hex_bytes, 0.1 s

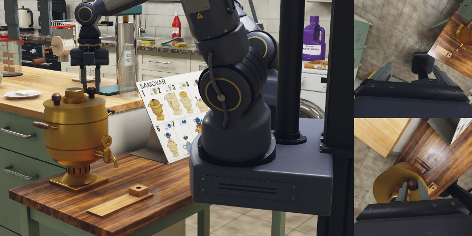R -260 285 1582, 0 100 0, 100 0 6, 27. L -289 75 1057, 0 100 0, 27 0 96, 110. Base. Camera 1289, 0 23 97, 100 0 0

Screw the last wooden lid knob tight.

8008008007FE802A9BFEE800800800800800800000800800800
